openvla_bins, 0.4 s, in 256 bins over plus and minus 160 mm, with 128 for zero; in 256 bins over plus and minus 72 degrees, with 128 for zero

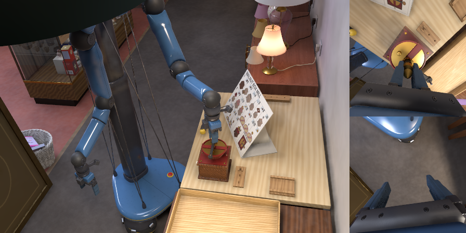R -456 388 1880, 10 79 61, 85 25 -47, 94. L 181 101 1634, 11 78 61, 27 57 -78, 24. Base. Camera 2111, -10 -78 -61

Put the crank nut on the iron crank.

128 128 128 128 128 128 255 128 127 127 137 192 178 0 128 128 128
